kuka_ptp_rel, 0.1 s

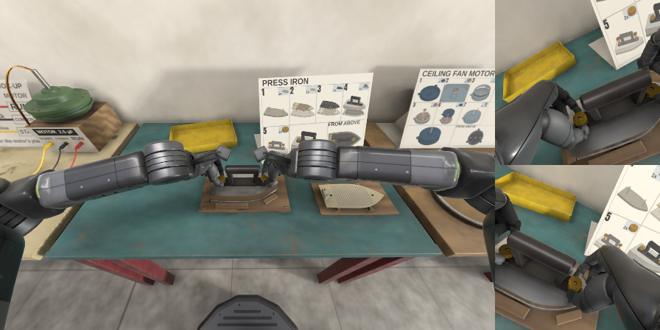R joints 99 41 -93 122 -128 68 -87, 488 -54 70, -1 29 -96, 100 4 0, 10, tips 15 30 124, 16 65 125, 6 44 70, -10 40 62, -21 39 55. L joints 85 45 -77 125 48 -78 88, 488 83 71, 1 -29 -96, -100 -4 0, 11, tips 15 -29 124, 15 -66 125, 7 -44 70, -10 -40 63, -21 -39 57. Torso joints 178. Base. Head 0 37. Camera 165 0 479, 68 0 -73, 0 -100 0

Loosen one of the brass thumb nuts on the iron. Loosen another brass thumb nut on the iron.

R: PTP_REL {A1 0.29, A2 0.96, A3 -0.32, A4 -2.39, A5 5.83, A6 -5.34, A7 -11.29}
R: GRIP(0.0)
R: SET_thumb({thumb_x 0.0, thumb_y -2.1, thumb_z 0.7})
R: SET_index({index_x -0.3, index_y 1.9, index_z 0.8})
R: SET_middle({middle_x 0.0, middle_y 0.1, middle_z -1.8})
R: SET_ring({ring_x 0.1, ring_y -0.1, ring_z -1.8})
L: PTP_REL {A1 -0.23, A2 -2.91, A3 -0.11, A4 0.12, A5 -2.03, A6 -6.97, A7 7.75}
L: GRIP(0.0)
L: SET_index({index_x 0.7, index_y 1.5, index_z -1.0})
L: SET_little({little_x -0.7, little_y -0.1, little_z -1.2})
